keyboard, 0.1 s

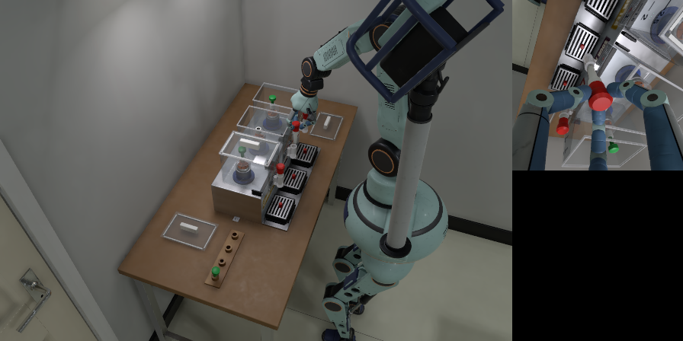R 128 1033 1220, -19 98 5, -91 -20 37, 23, tips 0 -17 144, 18 11 146, -17 12 145. Base. Camera 2078, -1 72 69, 100 2 0

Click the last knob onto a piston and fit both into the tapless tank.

> f1 x15
